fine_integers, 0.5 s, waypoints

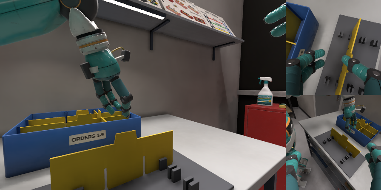R 377 -111 318, -3 85 -52, 97 16 20, 126, tips 0 -75 146, 12 74 147, -12 74 147. L 483 193 177, 42 -12 -90, -45 -89 -10, 33, tips 0 26 145, 12 -24 146, -12 -25 147. Base. Camera 194 30 237, 94 32 -7, 33 -95 0
37674,-11082,31794,-13908,-18370,-9989,12610,0,-7489,14559,1152,7362,14674,-1151,7362,14674,48348,19338,17734,29608,-7376,7055,3307,0,2553,14532,1151,-2449,14641,-1151,-2480,14650,0,0,0

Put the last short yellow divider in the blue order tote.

37679,-11096,31794,-13911,-18371,-9990,12610,0,-7487,14560,1151,7360,14675,-1152,7360,14675,45446,16224,16775,28231,-10219,6551,3304,0,2562,14529,1152,-2551,14623,-1151,-2455,14644,0,-20,1
